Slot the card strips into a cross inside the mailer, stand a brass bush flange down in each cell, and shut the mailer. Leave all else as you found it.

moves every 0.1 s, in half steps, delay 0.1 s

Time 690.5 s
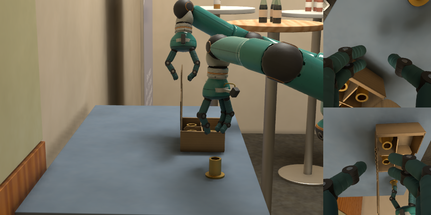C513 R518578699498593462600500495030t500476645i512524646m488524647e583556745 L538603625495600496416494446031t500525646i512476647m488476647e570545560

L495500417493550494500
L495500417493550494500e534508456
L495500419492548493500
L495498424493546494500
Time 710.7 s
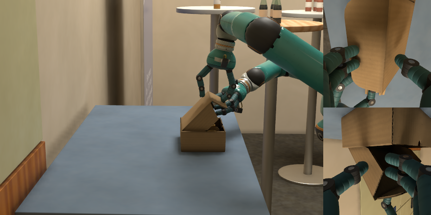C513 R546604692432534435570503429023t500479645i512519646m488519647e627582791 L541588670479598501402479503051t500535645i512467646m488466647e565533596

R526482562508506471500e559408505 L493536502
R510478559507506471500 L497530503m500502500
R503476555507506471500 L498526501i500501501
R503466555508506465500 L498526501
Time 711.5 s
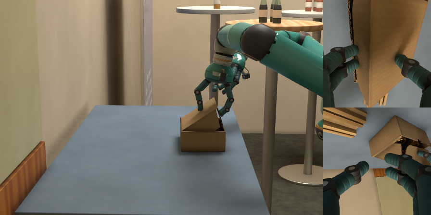C513 R551591716450569447560483421022t500479645i512519646m488519647e640560792 L540599670480598501402480502051t500535645i512466647m488466647e562538596

R500492506502502492500 L492518500
L494518500
L496518499
L500518500i500503499
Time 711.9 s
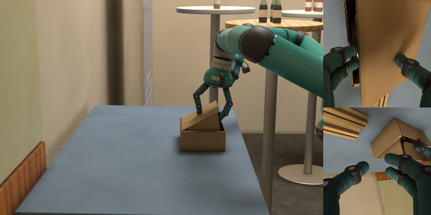C513 R551589718453572449558481421022t500479645i512519646m488519647e639560791 L539602670479598501402479502051t500534645i512466647m488466647e562539596

L502516501t500500501m500504499
L500514500
L500512500i500504499
R498500501 L498510499m500505499
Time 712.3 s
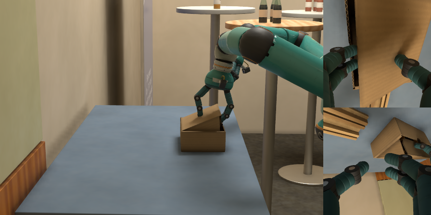C513 R551589718453572449558481421022t500479645i512519646m488519647e639560791 L540604670478598501402478502052t500534645i512466647m488466647e561540596

hold
Li500505499
Lt500499501
Lm500506499
hold
R496502501
Li500506499
Lm500506499
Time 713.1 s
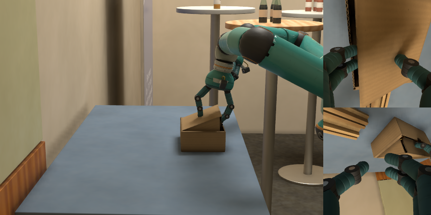C513 R551589718453572449558481421022t500479645i512519646m488519647e638560791 L540604670478598501402478502051t500534646i512466647m488466647e561540596

hold
Lm500506499
L498508499
L506510500
L515514498t500498500m500506498e504494501
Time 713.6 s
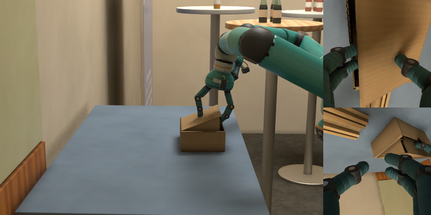C513 R551589718453572449558481421022t500479645i512519646m488519647e638560791 L540604670478598501402478502051t500535646i512467647m488467647e561540596

R500500500 L517518499m500506499e502498501
L519522499m500505499
L515524500m500503500
L509528498t500487498i500505499m500504500
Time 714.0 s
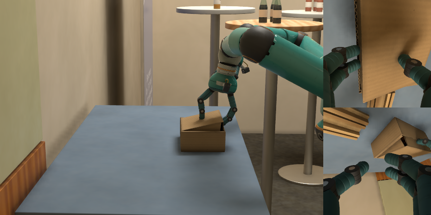C513 R551589718453572449558481421022t500479645i512519646m488519647e638560791 L543606670478598501402478502053t500540646i512469646m488470645e562539596

L504534499t500481496i500508499m500506500
L501536498
L496534499t500488498m500501503
Lt500492499i500501500m500499504
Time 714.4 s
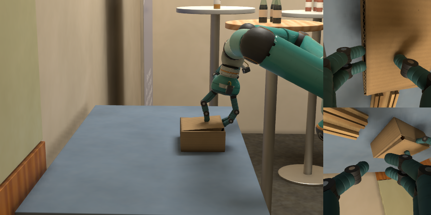C513 R552588718453572449558481421022t500479645i512519646m488519647e638560791 L545608670478598502402478502038t500533645i512476645m488478642e561540596

Lt500494499i500499500m500498504
Lt500495500i500498501m500497504
L494530498t500497500i500497501m500495505
L494518498
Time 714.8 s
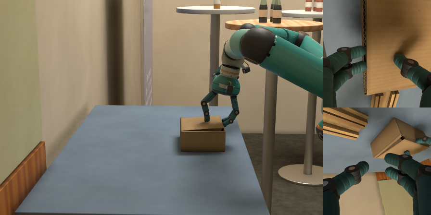C513 R552589718453572449558481421022t500479645i512519646m488519647e638560791 L545608670478598502402478502039t500533645i512475646m488478642e561540596

L494500498t500497500
L495472490t500498500i500498500m500494504
L497446474
L503434449t500503501i500494501m500492501
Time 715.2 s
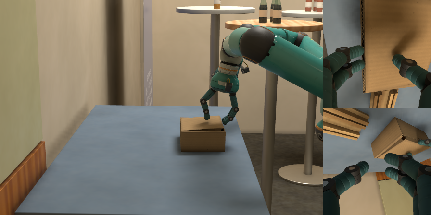C513 R551589718454572449558481421022t500479645i512519646m488519647e638560791 L544604669480598501402480502041t500531645i512473646m488474646e562539595

L509444428
L509458421m500495500e526482424
L506464429t500501500i500498500m500498500
L505474449
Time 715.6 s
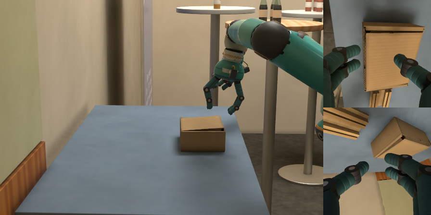C513 R551588718453572449558481421022t500479645i512519646m488519647e638560791 L546592654479598501402479502049t500534646i512468647m488467647e567535581

L503484468
L501492484
hold
hold
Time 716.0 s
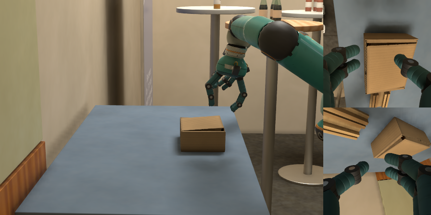C513 R551589718453572449558481421022t500479645i512519646m488519647e638560791 L546589648479598501402479502050t500534646i512467647m488467647e570534573

L499502504t500499500i500501500m500501500
L497508516499500498500t500495500i500506500m500505500
L494516534500500494500
L491528560500500487500t500495500i500506500m500505500
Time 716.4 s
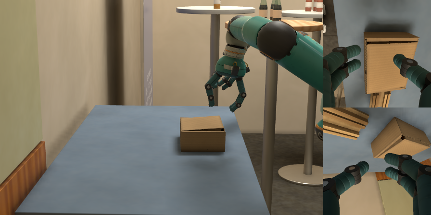C513 R551589718453572449558481421022t500479645i512519646m488519647e638560791 L546590650481598500402481502045t500531646i512470647m488469647e569534575

L490536578500500485500t500494500i500506500m500505500
L489542580500500485500t500494500i500506500m500505500
L490544568500500487500t500494500i500506500m500505500e480520569
L494544542t500494500i500506500m500505500
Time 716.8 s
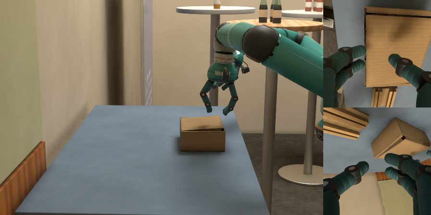C513 R551589718453572449558481421022t500479645i512519646m488519647e638560791 L544598666491600500400491502031t500525646i512477647m488475647e563538590

L499538518t500494500i500506500m500505500
L499532502t500494500i500506500m500505500
L500524500t500494500i500506500m500505500
L500522500t500494500i500506500m500502500
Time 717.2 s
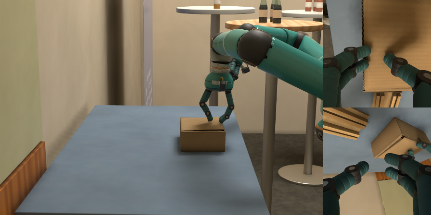C513 R551589718453572449558481421022t500479645i512519646m488519647e638560791 L543606670493600500400493502018t500517646i512484647m488480647e561541596

L498520499t500494500i500506500m500500499
L498516499t500494500i500506500m500499500
Lt500494500i500506500
Lt500494500
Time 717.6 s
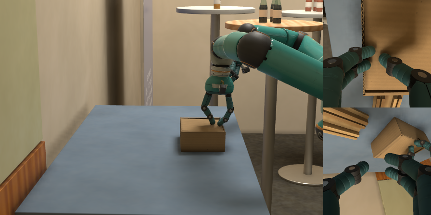C513 R551589718453572449558481421022t500479645i512519646m488519647e638560791 L544608670493600500400493502006t500510646i512490647m488484645e560543596

L496510499500500500500i500505500
L498508499t500500499i500501500m500497501
L500496500t500507500i500494500m500495501
L501478498t500519501i500483501m500489501
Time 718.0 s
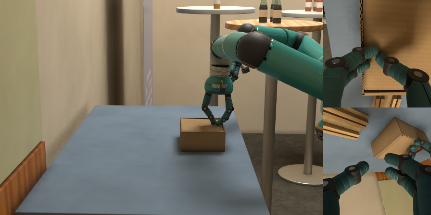C513 R551589718453572449558481421022t500479645i512519646m488519647e638560791 L543608670493600500400493502002t500507645i512494647m488483646e560543596

L502452492t500525500i500478500m500486501
L506436479t500520499i500479499m500489500
L514440454i500487499
L522448431t500505500i500493500
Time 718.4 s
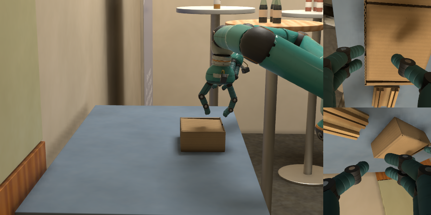C513 R551589718453572449558481421022t500479645i512519646m488519647e638560791 L544598666493600500400493502044t500531645i512471646m488469647e562539594

L525456422
L524462424e529484429
L517470442e526486447
L511480462
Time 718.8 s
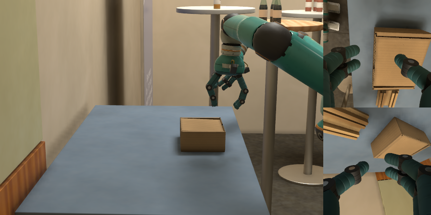C513 R551589718454572449558481421022t500479645i512519646m488519647e638560791 L549589650493600501400493502050t500534646i512467647m488467646e567535578

L506492481
hold
hold
hold
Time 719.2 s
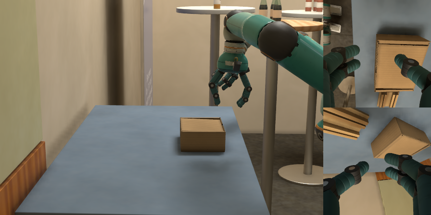C513 R551589718453572449558481421022t500479645i512519646m488519647e638560791 L550587647493600500400493502050t500534646i512467647m488467646e570534574

hold
hold
hold
hold
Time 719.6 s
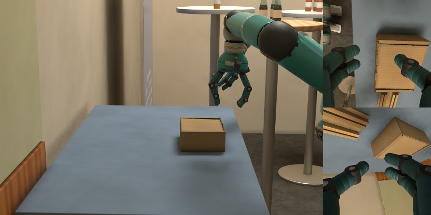C513 R551589718453572449558481421022t500479645i512519646m488519647e638560791 L550587647493600500400493502050t500534646i512467647m488467646e570534574

hold
